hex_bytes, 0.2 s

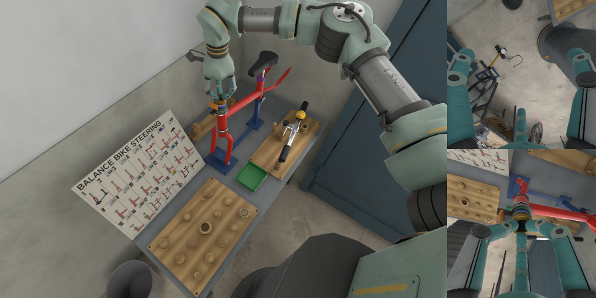R -28 511 565, -1 100 1, 80 0 60, 13, tips 0 -14 146, 12 9 146, -13 8 146. L -305 303 -158, 0 100 0, 57 0 82, 142, tips 0 82 147, 71 -41 147, -71 -41 147. Base. Camera 897, -3 82 57, 100 3 0

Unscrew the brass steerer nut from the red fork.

7FE7FF7FC7FE7FA2F2D5980080080080D7F280C7F280D80B800800800800800800000800800800800800800800800800800800800
